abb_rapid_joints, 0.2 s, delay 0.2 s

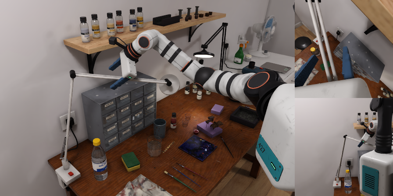R joints 48 62 68 -132 75 -44, 551 -519 486, 70 -27 -66, 13 -86 50, 86. Torso joints 889. Camera 412 410 864, -1 -87 -49, -100 1 0
MoveAbsJ [47.6,61.7,67.5,-132.2,75.0,-43.6], vmax, fine, tool0;
g_MoveTo 85.7;
Set_torso [889.4];

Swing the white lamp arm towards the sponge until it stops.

MoveAbsJ [46.5,70.6,81.5,-124.9,84.6,-32.0], vmax, fine, tool0;
g_MoveTo 96.0;
